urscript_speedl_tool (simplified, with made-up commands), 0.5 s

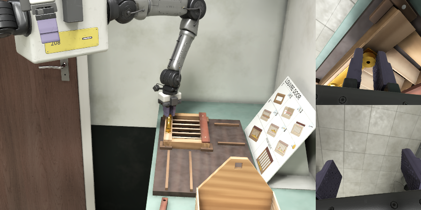R -244 210 878, 13 99 -7, 28 -10 -96, 94. L 68 755 1640, -1 100 0, 88 1 47, 20. Base. Camera 840, 1 40 92, 100 -2 0

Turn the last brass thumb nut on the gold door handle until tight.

right: speedl(in_tool([0.000, 0.000, 0.000, 0.00, 0.00, 0.00]), a=5)
right: rq_move(0)
left: speedl(in_tool([0.000, 0.000, 0.000, 0.01, 0.01, 2.02]), a=5)
left: rq_move(218)
set_base([0.000, 0.000, 0.000])
